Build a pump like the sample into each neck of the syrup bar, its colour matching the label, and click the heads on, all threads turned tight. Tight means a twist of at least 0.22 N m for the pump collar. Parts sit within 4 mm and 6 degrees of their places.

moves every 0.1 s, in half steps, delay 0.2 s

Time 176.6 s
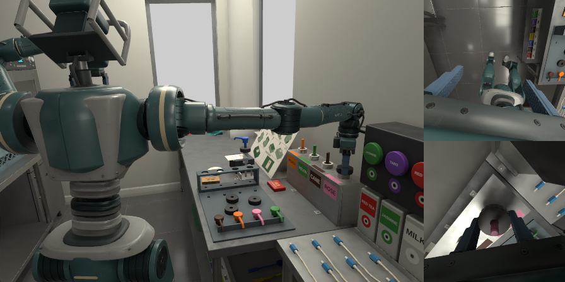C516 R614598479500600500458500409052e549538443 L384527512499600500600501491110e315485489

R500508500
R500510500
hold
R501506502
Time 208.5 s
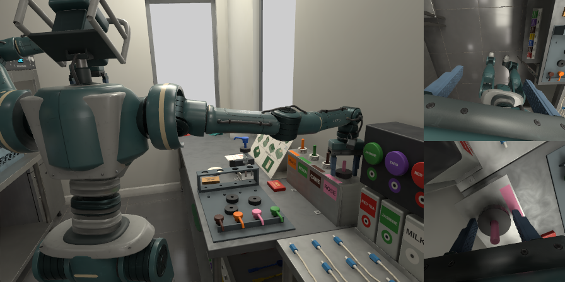C516 R614602480500600500400500509064e548543443 L384527512499600500600501491110e314484489

R482426502500484500500
R472424504500472500500
R468444505500470500500
R464472507500466500500
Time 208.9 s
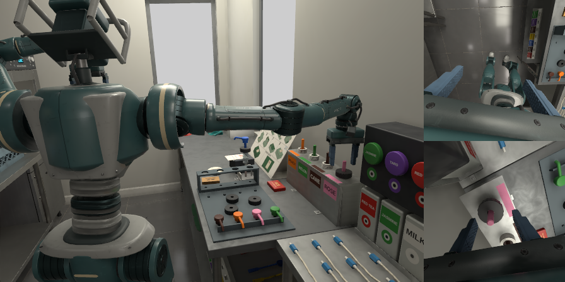C516 R611589480501600500400501500064e549538439 L384527512499600500600501491110e314484489

R448496509500452500500
R429514511501436502500
R411532512501424502500
R403544515501416502500
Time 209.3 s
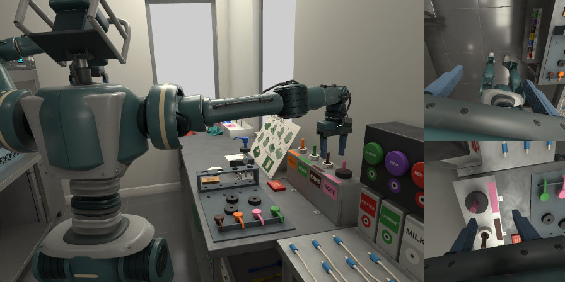C516 R601585482501600499405501468064e549524430 L384527512499600500600501491110e314484489

R401548515501412502500
R400550518501412502500
R397550517500410500500
R401548515500410500500
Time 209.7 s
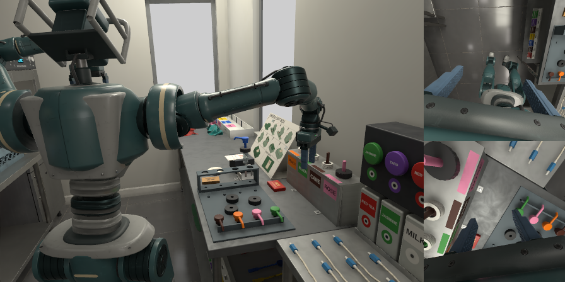C516 R579594485500600500444500417064e546514423 L384527512499600500600501491110e314484489

R399550516501410502500
R397550517501410502500
R399550516500412500500
R400550518500412500500
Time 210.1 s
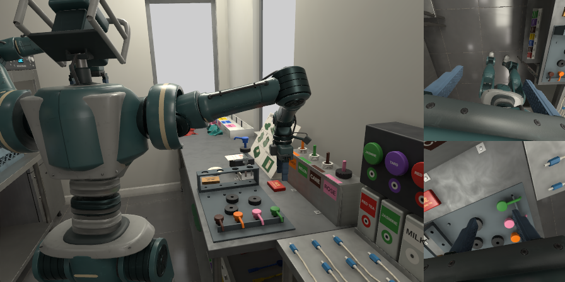C516 R557605488500600500509500400064e546515423 L384527512499600500600501491110e314484489

R400550518500412500500
R399548516500412500500
R399548516500412500500
R405548514498414501500
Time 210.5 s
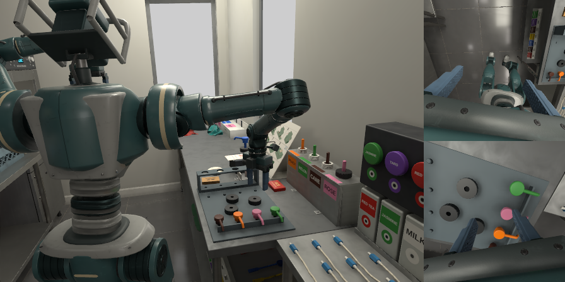C516 R534616492501600500570500429064e548522428 L384527512499600500600501491110e314484489

R415546512498422501500
R436544511500440500500
R463542505501468502500
R484536502501490502500
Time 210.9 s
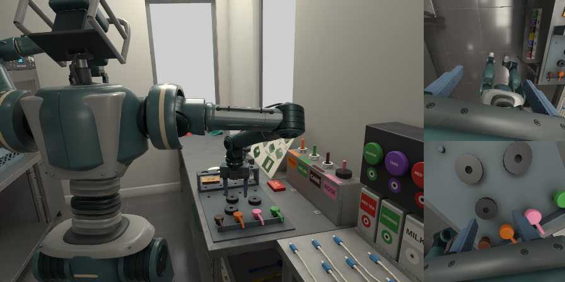C516 R515627495500600500598499483064e549539435 L384527512499600500600501491110e314484489

R496520500
hold
hold
hold
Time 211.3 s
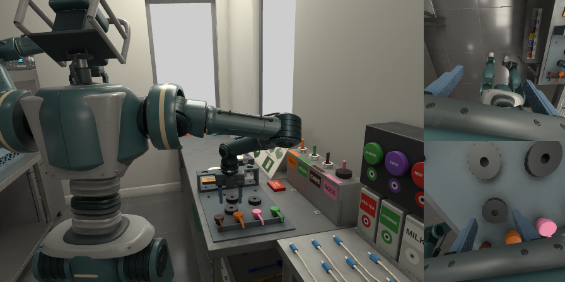C516 R511633495500600500600500492064e548546438 L384527512499600500600501491110e314484489

R501514502
R503526501
R503532501e497512510
R501532502
R499530503
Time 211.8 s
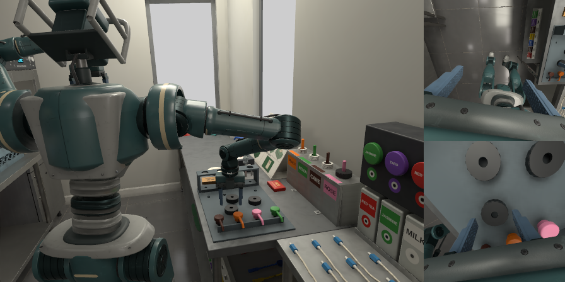C516 R511635495500600500600500491064e548548438 L384527512499600500600501491110e314484489

R501526497
R499514498
hold
hold
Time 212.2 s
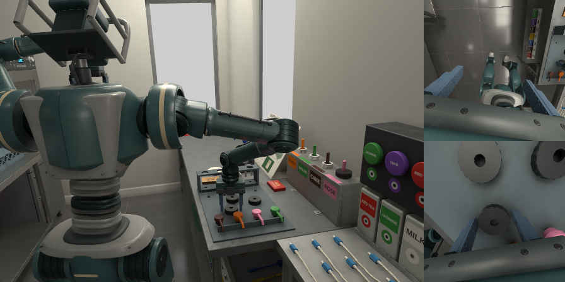C516 R512642495500600500600500491064e547551440 L384527512499600500600501491110e314484489

hold
R502500499499500498485
hold
hold
hold
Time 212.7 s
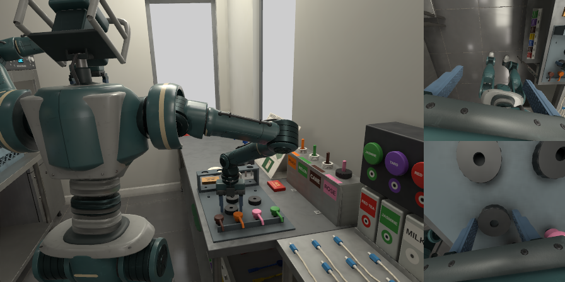C516 R512643495500600500600500491063e547551440 L384527512499600500600501491110e314484489

hold
hold
R501490502
R504470500
R518456498500494500500
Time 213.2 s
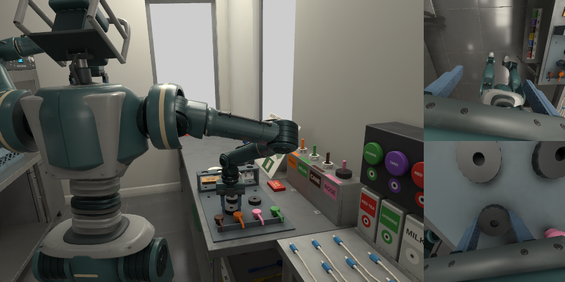C516 R512643495500600500600500491051e547551440 L384527512499600500600501491110e314484489

R537452491501486502500
R561446486501478502500
R579436483500472500500
R587430483500470500500
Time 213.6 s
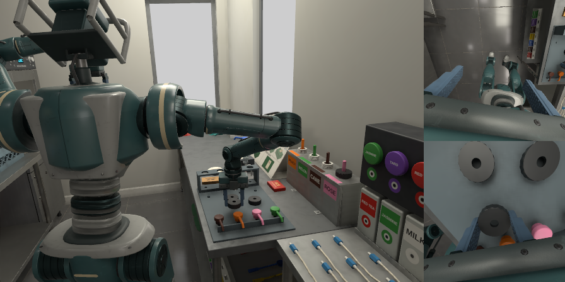C516 R516634494500600500600500496051e549544437 L384527512499600500600501491110e314484489

R591428481498468501500
R591428481498468501500
R591428481500468500500
R591430481500468500500
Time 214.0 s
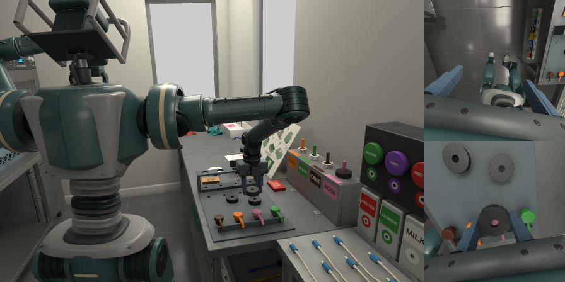C516 R535619491500600500598500519051e549525429 L384527512499600500600501491110e314484489

R591430481500468500500
R593428481500466500500e487474471
R590428479500466500500
R590428479500468500500
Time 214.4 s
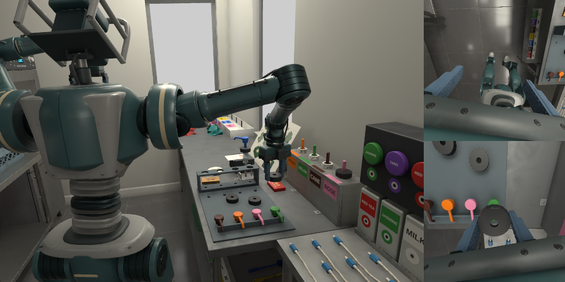C516 R555603487500600500591500541051e546512422 L384527512499600500600501491110e314484489

R591428481499468498500
R591430481499468498500
R591430481500468500500
R593430481500466500500
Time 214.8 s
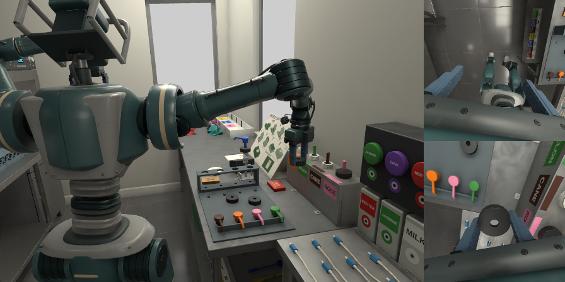C516 R575587482500600500578500562051e544510418 L384527512499600500600501491110e314484489

R593432481499466498500
R577446482499474498500
R545470490500484500500
R526484495499490498500
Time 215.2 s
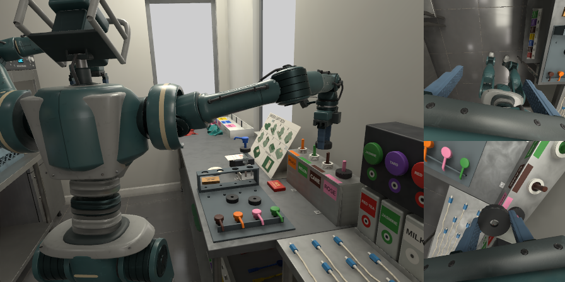C516 R596571478500600500560500580051e546515422 L384527512499600500600501491110e314484489

R520488497499494498500
R518488498500494500500
R518490498500494500500
R519490495499494498500
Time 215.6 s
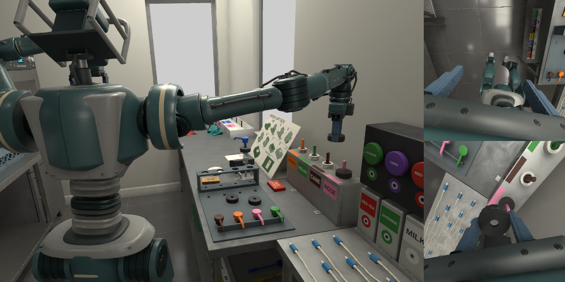C516 R603566477500600500553500585051e548519427 L384527512499600500600501491110e314484489

R521490492499494498500
R521488492500494500500
R519490493498494501500
R523486494500492500500
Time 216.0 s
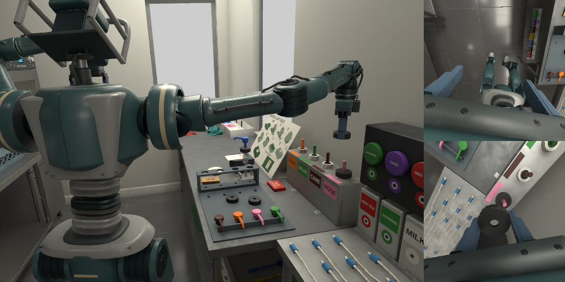C516 R608564476500600500549500587051e549523431 L384527512499600500600501491110e314484489

R528482494502490499500
R526484497500492500500
R515492501499494498500
R505498502499498498500
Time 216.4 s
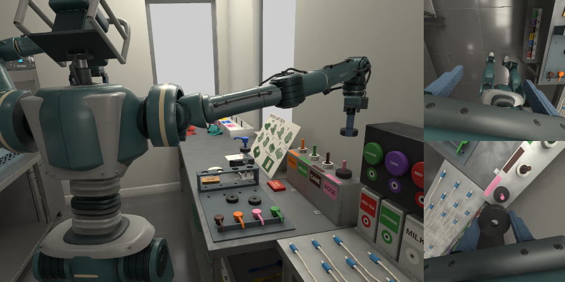C516 R613561474500600500543500590051e548517437 L384527512499600500600501491110e314484489

hold
hold
B502501500
B511503500
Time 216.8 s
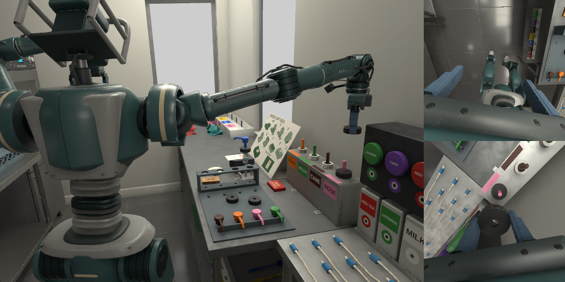C516 R614560474500600500541500591051e547515442 L384527512499600500600501491110e314484489

B526507500
B540511500
B548513500
B549513500
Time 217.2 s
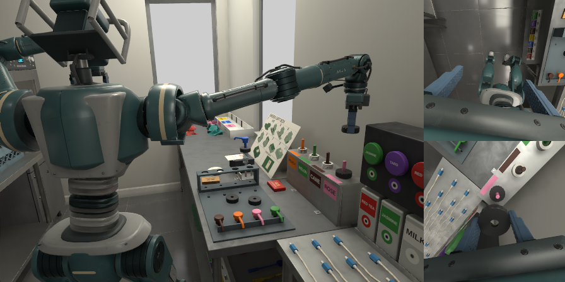C516 R614560479500600500541500591051e546515447 L383527516499600500600501491110e314484495

B542511500
B529508500
B513504500
hold
